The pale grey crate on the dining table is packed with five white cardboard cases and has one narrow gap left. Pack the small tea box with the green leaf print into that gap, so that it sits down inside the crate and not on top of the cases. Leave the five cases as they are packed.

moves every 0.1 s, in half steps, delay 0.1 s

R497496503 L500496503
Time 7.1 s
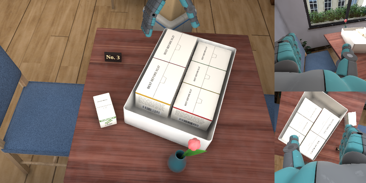C556 R533656432507590458402500483156t500404681i543593684m514593684r486593684l457593684e448590481 L707668491476511404403508525156t500597680i543407683m514407683r486407683l457407683e660646607

R495500494503508494500
R492506480507518488500
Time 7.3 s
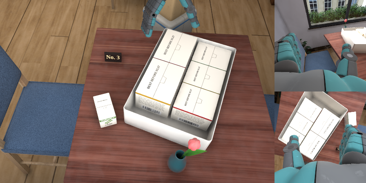C556 R533656432507590458401500483156t500404681i543593684m514593684r486593684l457593684e448591481 L707668491476511404403508525156t500597680i543407683m514407683r486407683l457407683e660646607

R490512466513528479500
R486516456518536472500
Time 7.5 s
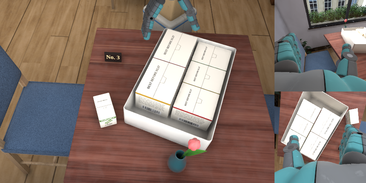C556 R533658428509592461401507492156t500404681i543593684m514593684r486593684l457593684e448589481 L707668491476511404403508525156t500597680i543407683m514407683r486407683l457407683e660646607

R483516453519542468500
R482514448521548464500
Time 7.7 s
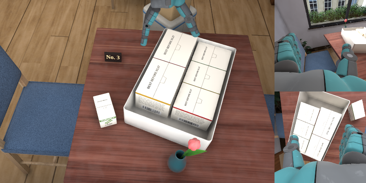C556 R531660423514593466402518508156t500404681i543593684m514593684r486593684l457593684e447586481 L707668491476511404403508525156t500597680i543407683m514407683r486407683l457407683e660646607

R479512448521550461500
R476512448520552457500
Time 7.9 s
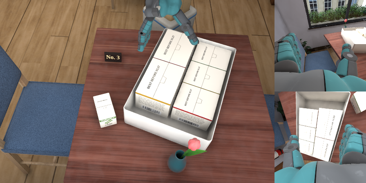C556 R530662417522593471409530528156t500404681i543593684m514593684r486593684l457593684e447584481 L707668491476511404403508525156t500597680i543407683m514407683r486407683l457407683e660646607

R473510448517554454500
R471508448517556451500
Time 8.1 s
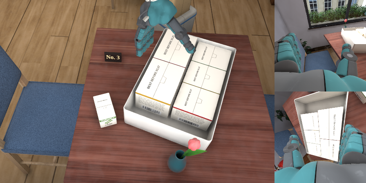C556 R527664411531591473423541548156t500404681i543593684m514593684r486593684l457593684e446582482 L707668491476511404403508525156t500597680i543407683m514407683r486407683l457407683e660646607

R468506451516556450500
R465506451513558449500
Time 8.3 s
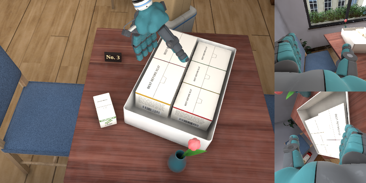C556 R525666404542586471444550566156t500404681i543593684m514593684r486593684l457593684e445581483 L707668491476511404403508525156t500597680i543407683m514407683r486407683l457407683e660646607

R462506453510560449500
R459504456507560449500
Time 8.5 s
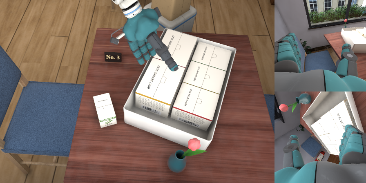C556 R521667398551578465471554579156t500404681i543593684m514593684r486593684l457593684e443582485 L707668491476511404403508525156t500597680i543407683m514407683r486407683l457407683e660646607

R456504459506560448500
R452506460505560446500
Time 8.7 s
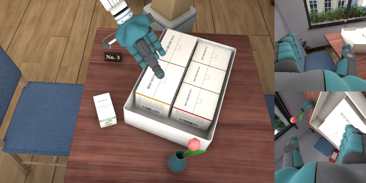C556 R516667393556569454501555584156t500404681i543593684m514593684r486593684l457593684e442585488 L707668491476511404403508525156t500597680i543407683m514407683r486407683l457407683e660646607

R452508463503560448500
R447510467503562448500
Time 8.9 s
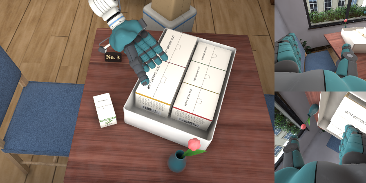C556 R511669387557559443531550581156t500404681i543593684m514593684r486593684l457593684e440590491 L707668491476511404403508525156t500597680i543407683m514407683r486407683l457407683e660646607

R456508476503552459500
R466506488501534475500
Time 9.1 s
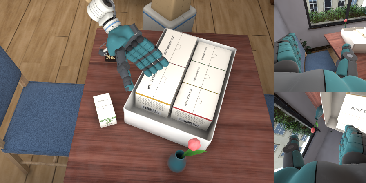C556 R506670383553549431557540572156t500404681i543593684m514593684r486593684l457593684e439597495 L707668491476511404403508525156t500597680i543407683m514407683r486407683l457407683e660646607

R478502494501522483500
R477502496500520486500
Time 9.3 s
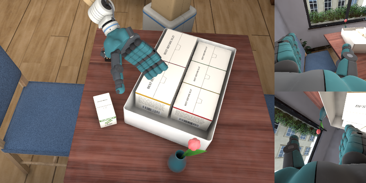C556 R503671381549546426568534565156t500404681i543593684m514593684r486593684l457593684e439602497 L707668491476511404403508525156t500597680i543407683m514407683r486407683l457407683e660646607

R477502499499520484500
R477502499501520483500
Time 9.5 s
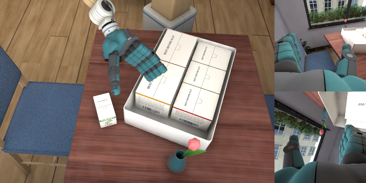C556 R501672380546543422574530560156t500404681i543593684m514593684r486593684l457593684e439604498 L707668491476511404403508525156t500597680i543407683m514407683r486407683l457407683e660646607

R472504493501526480500
R458512484505542470500
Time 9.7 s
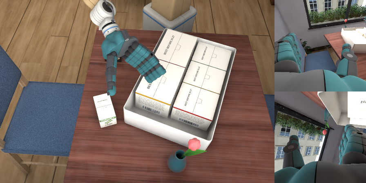C556 R499673379542541419581524553156t500404681i543593684m514593684r486593684l457593684e439607499 L707668491476511404403508525156t500597680i543407683m514407683r486407683l457407683e660646607

R448522480508556462500
R447528478510562461500
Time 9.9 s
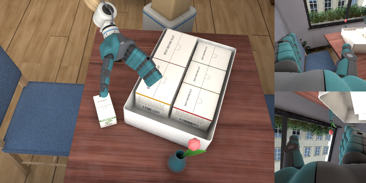C556 R494675376531538413592512538156t500404681i543593684m514593684r486593684l457593684e440611501 L707668491476511404403508525156t500597680i543407683m514407683r486407683l457407683e660646607

R447532478514564462500
R450534479518566464500
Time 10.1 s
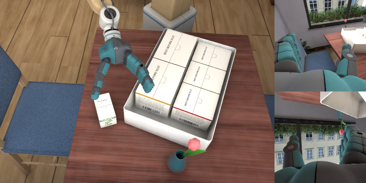C556 R488679373516538409599496515156t500404681i543593684m514593684r486593684l457593684e443617502 L707668491476511404403508525156t500597680i543407683m514407683r486407683l457407683e660646607

R454534483521564467500
R455534487525564468500
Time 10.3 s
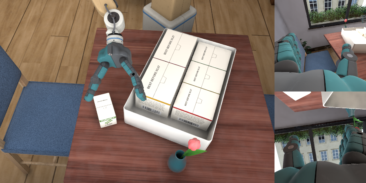C556 R482683371499544410598482490156t500404681i543593684m514593684r486593684l457593684e447622500 L707668491476511404403508525156t500597680i543407683m514407683r486407683l457407683e660646607

R458534493526562470500
R462534500528560474500
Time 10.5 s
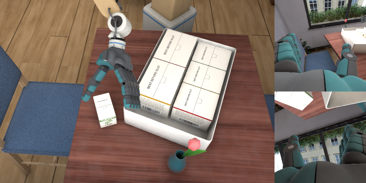C556 R477687369484553417590473465156t500404681i543593684m514593684r486593684l457593684e451625496 L707668491476511404403508525156t500597680i543407683m514407683r486407683l457407683e660646607

R463534507529558475500
R467532514530556477500
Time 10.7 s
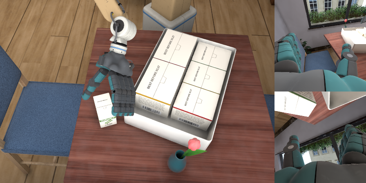C556 R472692370472564428576469443156t500404681i543593684m514593684r486593684l457593684e456627492 L707668491476511404403508525156t500597680i543407683m514407683r486407683l457407683e660646607

R470530523530552480500
R474528530529548481500
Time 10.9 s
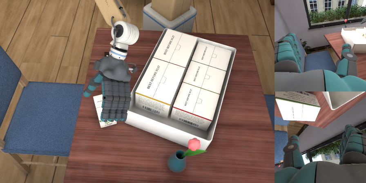C556 R469697371464574443559471425156t500404681i543593684m514593684r486593684l457593684e462627486 L707668491476511404403508525156t500597680i543407683m514407683r486407683l457407683e660646607

R476524533526544484500
R479520530523538487500
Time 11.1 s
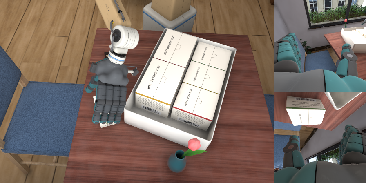C556 R466701375461582458543476413156t500404681i543593684m514593684r486593684l457593684e467627482 L707668491476511404403508525156t500597680i543407683m514407683r486407683l457407683e660646607

R486514526516528491500
R494504517509514495500
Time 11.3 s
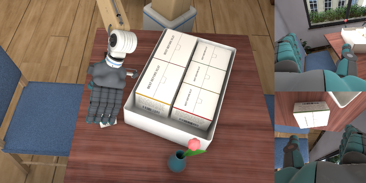C556 R464703378460587470529481406156t500404681i543593684m514593684r486593684l457593684e471626478 L707668491476511404403508525156t500597680i543407683m514407683r486407683l457407683e660646607

hold
hold
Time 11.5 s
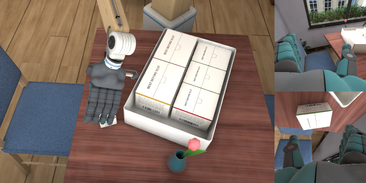C556 R463704379460588474526483405156t500404681i543593684m514593684r486593684l457593684e473626476 L707668491476511404403508525156t500597680i543407683m514407683r486407683l457407683e660646607

R498494504499500501500
hold
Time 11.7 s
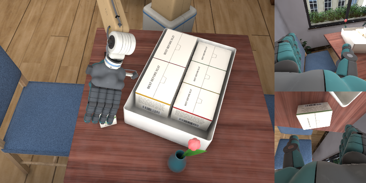C556 R463704379460588474526483405156t500404681i543593684m514593684r486593684l457593684e473626476 L707668491476511404403508525156t500597680i543407683m514407683r486407683l457407683e660646607

R500496503
R500500503t500503500i500496500m500496500r500496500l500496500
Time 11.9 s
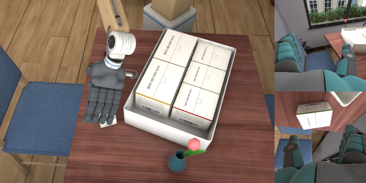C556 R463704379460588474526483405156t500404681i543593684m514593684r486593684l457593684e473626476 L707668491476511404403508525156t500597680i543407683m514407683r486407683l457407683e660646607

R501508504t500505500i500495500m500495500r500495500l500495500
R503520506
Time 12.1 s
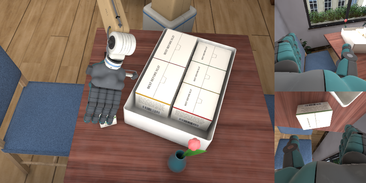C556 R463705379460588474526483405156t500405681i543591684m514591684r486591684l457591684e473626476 L707668491476511404403508525156t500597680i543407683m514407683r486407683l457407683e660646607

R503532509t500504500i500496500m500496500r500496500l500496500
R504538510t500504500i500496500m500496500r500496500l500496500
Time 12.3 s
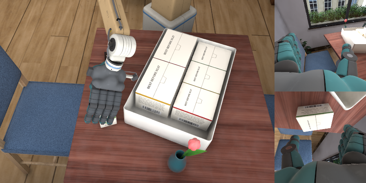C556 R463708379460588474526483405154t500409681i543588684m514588684r486588684l457588684e474627476 L707668491476511404403508525156t500597680i543407683m514407683r486407683l457407683e660646607

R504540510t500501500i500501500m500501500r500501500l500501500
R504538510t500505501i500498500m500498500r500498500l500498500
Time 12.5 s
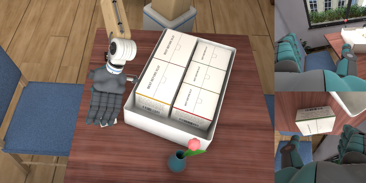C556 R464713380460588474526483405149t500411681i543585684m514585684r486585684l457585684e477629476 L707668491476511404403508525156t500597680i543407683m514407683r486407683l457407683e660646607

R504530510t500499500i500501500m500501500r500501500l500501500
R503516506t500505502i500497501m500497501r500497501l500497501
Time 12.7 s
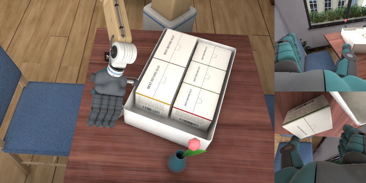C556 R464718381460588474526483405148t500412681i543586684m514586684r486586684l457586684e479631476 L707668491476511404403508525156t500597680i543407683m514407683r486407683l457407683e660646607

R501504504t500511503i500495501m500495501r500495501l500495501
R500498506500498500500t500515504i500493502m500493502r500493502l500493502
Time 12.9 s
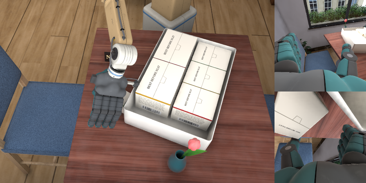C556 R464720381460588474526483405146t500413682i543585684m514585684r486585684l457585684e481632476 L707668491476511404403508525156t500597680i543407683m514407683r486407683l457407683e660646607

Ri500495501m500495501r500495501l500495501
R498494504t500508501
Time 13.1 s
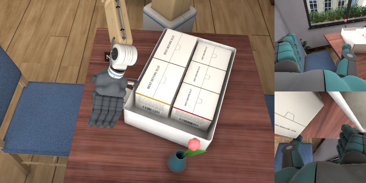C556 R464720381460588474526484405134t500421684i543581685m514581685r486581685l457581685e481632476 L707668491476511404403508525156t500597680i543407683m514407683r486407683l457407683e660646607

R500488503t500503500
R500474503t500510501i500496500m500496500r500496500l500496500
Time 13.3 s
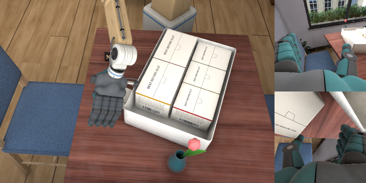C556 R464720381460588474527484405128t500425685i543579685m514579685r486579685l457579685e481632476 L707668491476511404403508525156t500597680i543407683m514407683r486407683l457407683e660646607

R500456503499502499500t500487496i500505498m500505498r500505498l500505498
R500434506499504496500t500492496i500500498m500500498r500500498l500500498 L498496504
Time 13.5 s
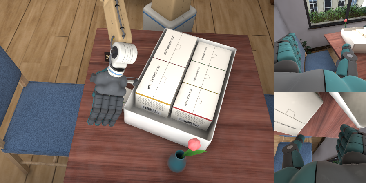C556 R464717381460588473526483405124t500428685i543578686m514578686r486578686l457578686e479632477 L707668491476511404403508525156t500597680i543407683m514407683r486407683l457407683e660646607

R504426513499506490500t500497495i500495498m500495498r500495498l500495498
R511442523498516477500t500503497i500490499m500490499r500490499l500490499
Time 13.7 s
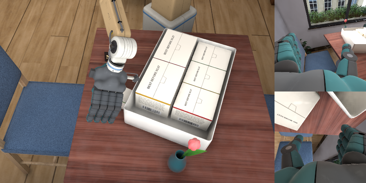C556 R465709381461588473525482405133t500421683i543580684m514580684r486580684l457580684e475629478 L707668491476511404404508525156t500597680i543407683m514407683r486407683l457407683e660646607

R519468532498526466500t500507499i500489500m500489500r500489500l500489500
R522488535498528460500t500509499i500490500m500490500r500490500l500490500
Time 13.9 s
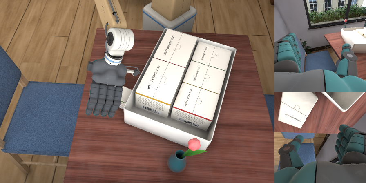C556 R466705384468591475516479404123t500424681i543573684m514573684r486573684l457573684e468625479 L707668491476511404403508525156t500597680i543407683m514407683r486407683l457407683e660646607

R523498536499528458500t500507500i500497500m500497500r500497500l500497500
R523500536499530458500t500499500
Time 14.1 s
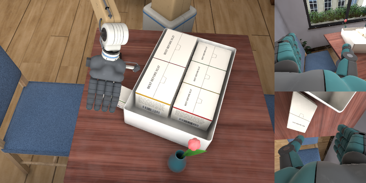C556 R469704388480595477502477403113t500428681i543567684m514567684r486567684l457567684e463622481 L707668491476511404403508525156t500597680i543407683m514407683r486407683l457407683e660646607

R522500535497530459500t500502500i500498500m500498500r500498500l500498500
R522502535496528457500t500505500
